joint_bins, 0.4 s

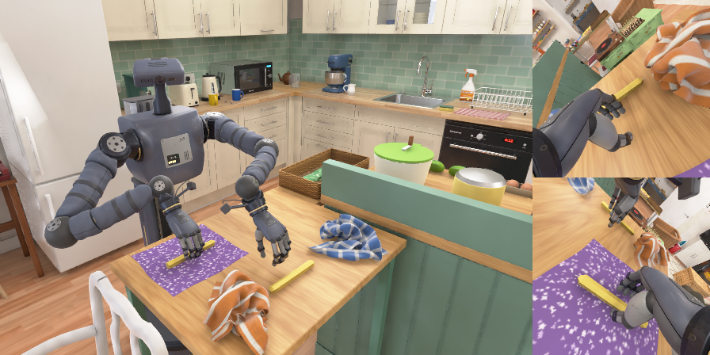R joints 40 52 -46 134 36 -91 58, 455 -191 26, 0 0 -100, 100 5 0, 35, tips 15 22 124, 21 72 125, 4 72 125, -12 73 122, -28 75 110. L joints 83 2 -87 62 49 -71 66, 673 -64 36, 1 0 -100, -100 2 -1, 38, tips 15 -20 124, 21 -73 125, 4 -73 125, -12 -74 122, -28 -76 109. Torso joints 639. Base. Camera 1286 -701 679, -64 66 -40, 72 69 -2

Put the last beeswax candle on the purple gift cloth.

137 143 147 125 159 134 109 93 128 128 128 128 128 128 128 128 128 128 128 128 128 128 128 133 121 133 108 131 131 116 101 128 128 128 128 128 128 128 128 128 128 128 128 128 128 128 128 128 128 128
